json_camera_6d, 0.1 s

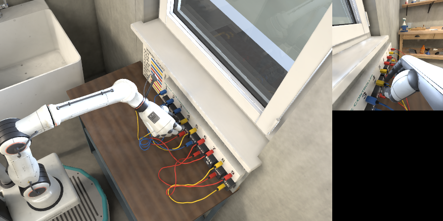R 53 56 1243, 49 18 85, 52 73 -45, 9, tips 22 45 177, 22 88 178, 9 61 100, -14 58 89, -31 57 81. Base. Camera 1248, 7 -55 -83
{"arm": {"position": [0.053, 0.056, 1.243], "rotation": [0.703, -0.661, -0.264, 0.516, 0.729, -0.449], "gripper": 0.009, "thumb": [0.022, 0.045, 0.177], "index": [0.022, 0.088, 0.178], "middle": [0.009, 0.061, 0.100], "ring": [-0.014, 0.058, 0.089], "little": [-0.031, 0.057, 0.081]}, "base": [0.000, 0.000, 0.000]}

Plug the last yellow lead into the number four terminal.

{"arm": {"position": [0.049, 0.058, 1.243], "rotation": [0.695, -0.666, -0.271, 0.524, 0.727, -0.444], "gripper": 0.009, "thumb": [0.021, 0.045, 0.177], "index": [0.022, 0.088, 0.178], "middle": [0.009, 0.061, 0.103], "ring": [-0.015, 0.058, 0.092], "little": [-0.030, 0.057, 0.082]}, "base": [0.000, 0.000, 0.000]}
